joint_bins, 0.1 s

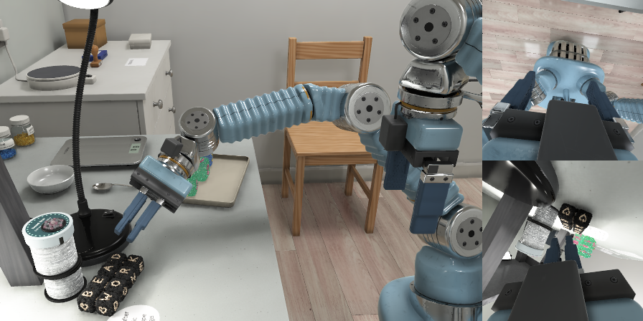R joints -14 36 -4 69 42 43 68, 705 -11 73, 49 73 -47, -82 19 -54, 13. L joints -48 2 1 84 -14 109 46, 301 85 189, 0 0 -100, 0 -100 0, 94. Torso joints 244. Camera 518 555 482, 0 -90 -45, -100 0 0

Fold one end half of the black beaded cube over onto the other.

128 131 129 128 129 126 126 35 128 128 128 128 128 128 128 255 128
